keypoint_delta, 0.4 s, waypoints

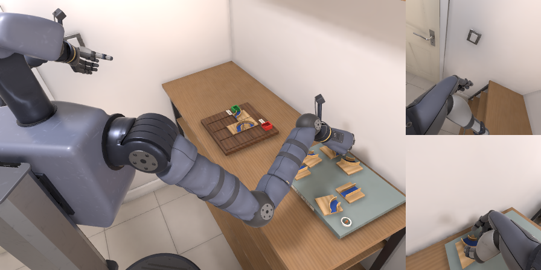R 392 725 710, 21 85 49, 92 0 -39, 23, tips 15 21 124, 15 73 125, 7 44 74, -10 40 66, -22 39 60. L -414 398 909, 66 56 50, 73 -33 -59, 96, tips 15 12 123, 21 -106 124, 4 -106 125, -13 -107 122, -28 -104 102. Camera 795, -9 66 75, 99 13 0

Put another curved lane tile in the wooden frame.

R500524500509501496490501504t500508500i500494500m500500500r500500500l500500500 L500500500500500500500500500
